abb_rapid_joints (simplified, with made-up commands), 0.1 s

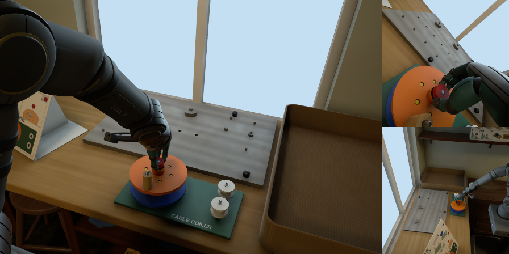R joints 48 15 34 126 39 10 -60, 470 -63 103, -1 1 -100, 99 10 -1, 21, tips 12 22 104, 20 57 105, 5 56 105. Torso joints 574. Base. Camera -70 -318 613, 78 26 -56, 34 -94 4
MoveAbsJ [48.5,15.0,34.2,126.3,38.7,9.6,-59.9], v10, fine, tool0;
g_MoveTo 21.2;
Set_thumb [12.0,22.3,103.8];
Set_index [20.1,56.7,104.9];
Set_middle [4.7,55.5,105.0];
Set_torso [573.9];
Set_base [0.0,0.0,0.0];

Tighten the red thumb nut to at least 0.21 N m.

MoveAbsJ [27.1,11.5,14.9,128.2,32.4,5.3,-40.0], v1000, fine, tool0;
g_MoveTo 6.5;
Set_thumb [14.7,37.3,99.8];
Set_index [19.0,49.7,103.0];
Set_middle [4.7,48.8,102.7];
